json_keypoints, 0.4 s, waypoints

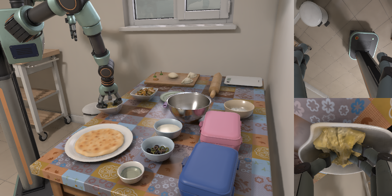R 388 -296 38, 3 36 -93, -100 10 0, 21, tips 0 -19 144, 12 23 146, -12 16 145. L 314 326 320, 0 0 -100, 0 -100 0, 126, tips 0 75 145, 12 -74 147, -12 -74 147. Camera 211 -1360 508, 31 87 -39, 93 -36 -6
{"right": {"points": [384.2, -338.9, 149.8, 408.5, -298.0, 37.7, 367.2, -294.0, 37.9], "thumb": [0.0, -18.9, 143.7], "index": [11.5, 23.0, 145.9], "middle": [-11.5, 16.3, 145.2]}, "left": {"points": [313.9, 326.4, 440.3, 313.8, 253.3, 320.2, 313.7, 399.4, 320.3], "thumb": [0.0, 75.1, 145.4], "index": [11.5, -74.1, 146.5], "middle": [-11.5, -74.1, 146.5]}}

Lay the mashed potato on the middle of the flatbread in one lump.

{"right": {"points": [383.6, -338.2, 151.2, 399.4, -297.8, 38.7, 376.1, -295.2, 38.8], "thumb": [0.0, -10.7, 141.7], "index": [11.5, 14.9, 143.8], "middle": [-11.5, 9.7, 144.1]}, "left": {"points": [313.9, 325.8, 440.2, 313.8, 252.9, 320.1, 313.7, 399.0, 320.3]}}
